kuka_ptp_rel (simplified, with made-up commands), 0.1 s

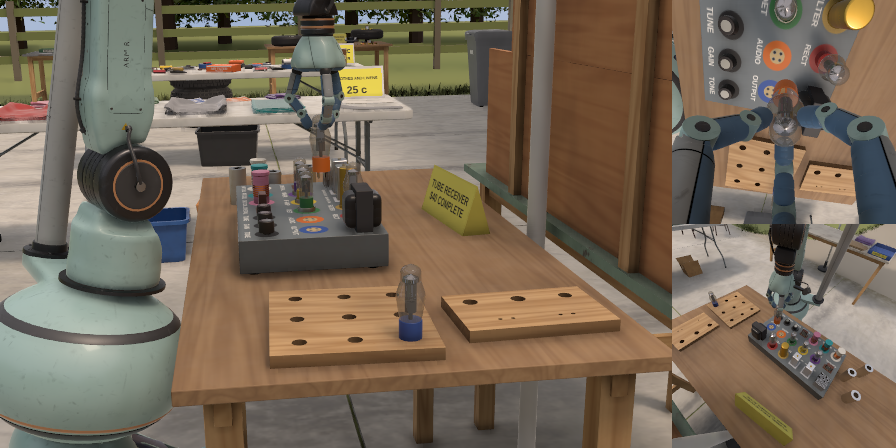R joints -3 -13 109 -2 73 45, 325 12 251, -1 -2 -100, 75 -67 0, 25, tips 0 -20 145, 19 11 145, -17 10 145. Torso joints 148. Base. Camera -421 -1279 459, 50 83 -26, 85 -52 -2

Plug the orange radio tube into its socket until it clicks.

PTP_REL {A1 -1.23, A2 0.64, A3 2.71, A4 -0.28, A5 -3.32, A6 1.39}
GRIP(10.1)
